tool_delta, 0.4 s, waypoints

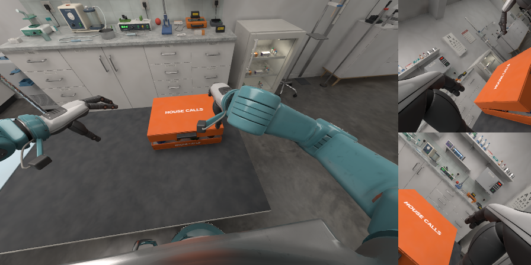R 51 299 333, -5 93 36, -13 -36 92, 96, tips 15 -12 123, 21 106 124, 4 106 125. L -306 319 293, 23 87 45, -39 50 -77, 96, tips 15 12 123, 21 -106 124, 4 -106 125. Base. Head -8 52. Camera 521, 0 79 62, 100 0 0

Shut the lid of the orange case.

R561459571497500500500t500500500i501501500 L500500500500500500500t500500500i500500500m500500500
